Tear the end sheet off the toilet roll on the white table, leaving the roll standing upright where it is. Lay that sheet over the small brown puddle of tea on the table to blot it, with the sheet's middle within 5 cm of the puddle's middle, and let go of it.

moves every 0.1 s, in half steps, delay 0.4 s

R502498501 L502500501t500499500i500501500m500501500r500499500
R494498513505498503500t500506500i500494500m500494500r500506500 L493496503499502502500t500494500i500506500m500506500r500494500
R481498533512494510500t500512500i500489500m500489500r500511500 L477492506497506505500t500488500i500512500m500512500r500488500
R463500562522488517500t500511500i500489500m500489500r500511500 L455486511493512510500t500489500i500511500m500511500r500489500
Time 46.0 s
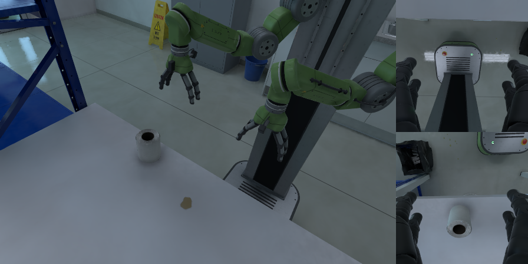C543 R490616432500600500582500442126t518426647i518574647m482574647r482426647e561573453 L561630381500600500418500558126t518574647i518426647m482426647r482574647e636583395

R446500587533482523500t500509499i500490499m500490499r500510499 L435480515493516515500t500491500i500511500m500511500r500489500
R437502602539478528500t500506500i500489500m500489500r500511500 L424476518492518516500t500494500i500511500m500511500r500489500
R433502604543478530500t500505500i500489500m500489500r500511500 L421476518491520518500t500495500i500511500m500511500r500489500
R429502599543474533500t500505500i500488500m500488500r500512500 L423476519491520518500t500495500i500511500m500511500r500489500
R426502593545470534500t500507500i500489500m500489500r500511500 L424474518491520518500t500493500i500511500m500511500r500489500
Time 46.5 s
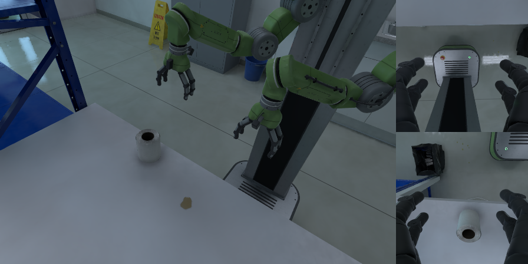C543 R482616444489598514585516450105t518440647i518560647m482560647r482440647e561574453 L553627383494600497423498564105t518560647i518440647m482440647r482560647e631582395

R424502584545468534500t500508500i500489500m500489500r500511500 L424474518491520518500t500492500i500511500m500511500r500489500
R426504574545466534500t500508500i500488500m500488500r500512500 L424476518490520520500t500492500i500512500m500512500r500489500
R428504560544464535500t500509500i500488500m500488500r500512500 L423476517490520520500t500491500i500512500m500512500r500488500
R430506545542462534500t500509500i500495500m500495500r500505500 L424478518491520518500t500491500i500505500m500505500r500495500
R436506530540460533500t500509500i500495500m500495500r500505500 L423476517491520518500t500491500i500505500m500505500r500495500
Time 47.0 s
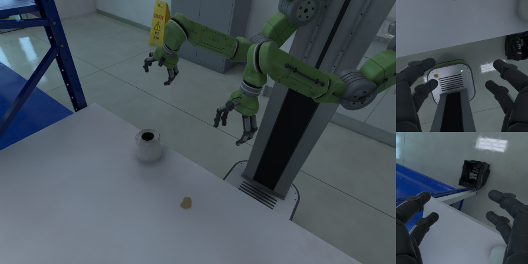C543 R462617469459581541584551484077t518450647i518543647m482543647r482457647e563580453 L532621387479597491436493576077t518550647i518457647m482457647r482543647e619581395

R440506516539458532500t500511500 L424476518491520518500t500490500
R448508502538456529500t500507499i500486497m500486497r500514497 L424476518490520520500t500493499i500514497m500514497r500486497
R454508490536454528500t500501500i500499500m500499500r500501500 L423478517490520520500t500498500i500501500m500501500r500499500
R462510478535452527500t500504500i500497500m500497500r500503500 L423478517493520519500t500495499i500504499m500504499r500496499
R470510466533450526500t500502500i500505501m500505501r500495501 L424478518493520519500t500499500i500494501m500494501r500505501
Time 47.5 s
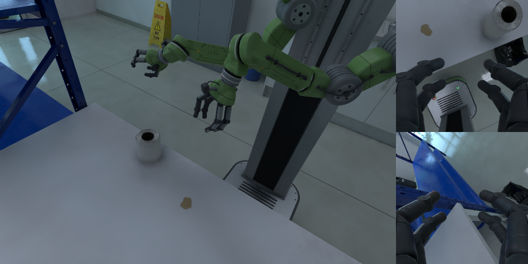C543 R443618480426549545565569532051t518465647i518532647m482532647r482468647e567585453 L510616392463592488452492587051t518535647i518468647m482468647r482532647e608578397

R479510455531450525500 L425478516490520520500
R488512445530448524500 L424480515490520520500
R500510438529446521500i500502500m500502500r500498500 L423478517491520518500r500502500
R511510435529446521500 L423478517491520518500
R523512431527446520500 L428480515491518518500
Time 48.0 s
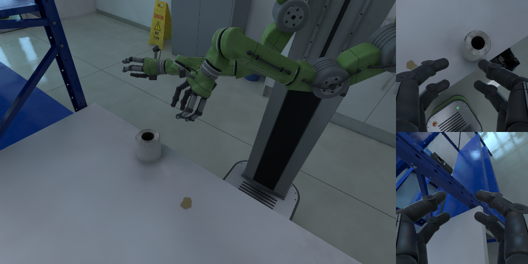C543 R432620473404519520528564572043t518470646i518529646m482529646r482471646e567589453 L489610396448584488469494595044t518531646i518471646m482471646r482529646e598574399

R535510427527446520500 L439482513492516516500
R548512426526444519500 L451484509494514513500
R558510428526442519500 L465488506496512509500
R568512432525442516500 L481492504497506508500
R578510434526442515500
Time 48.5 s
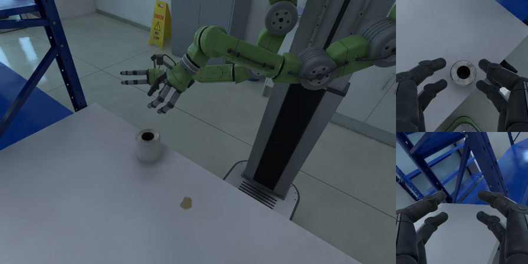C543 R435622455403502477480544588045t518470646i518531646m482531646r482469647e565592452 L469605400435575491485499599046t518531646i518469647m482469647r482531646e587568400

R588510440526442515500 L502498501
R599512447525442514500
R599512457523446512500
R591510466521450511500
R576508475516458508500
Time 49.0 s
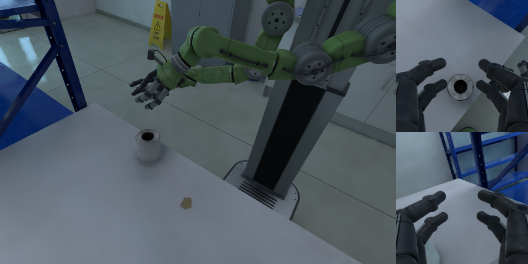C543 R453625437425500434435518574045t518470646i518531646m482531646r482469647e565592452 L464604401431572493490500600046t518531646i518469647m482469647r482531646e584566400

R557506482513468506500
R536502488507480504500
R518500495
hold
hold
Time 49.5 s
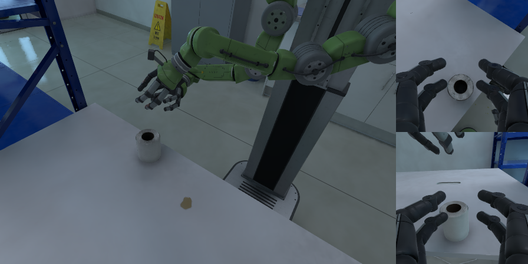C543 R474628428454508412411501546045t518470646i518531646m482531646r482469647e565592451 L464604401431572493490500600046t518531646i518469647m482469647r482531646e584566400

hold
hold
R503496499
R506496499 L506496502
hold
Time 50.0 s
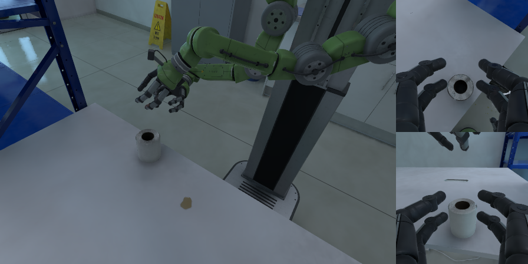C543 R476628428457508410410500543045t518470646i518531646m482531646r482469647e565592451 L464604401431572493490500600046t518531646i518469647m482469647r482531646e584566400

R504496500
hold
hold
R502500501 L503500499
R502508501e500514500 L503508499e498508499
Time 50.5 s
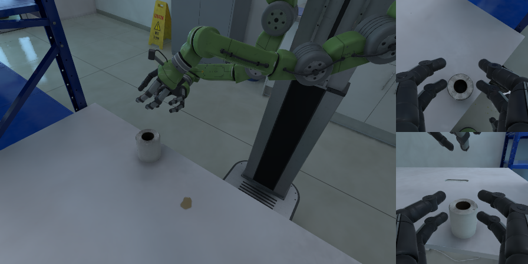C543 R476628427458508410410500543045t518470646i518531646m482531646r482469647e566592451 L464604401431572493490500599046t518531646i518469647m482469647r482531646e585566400

R503522499e500528500 L503522499e498524499
R503536499e500542500 L504538500e498540499
R503548499e497548501 L502546501e498548499
R502558501e496552502 L503558502e500552500
R502558501e496550502 L502558501e500550500
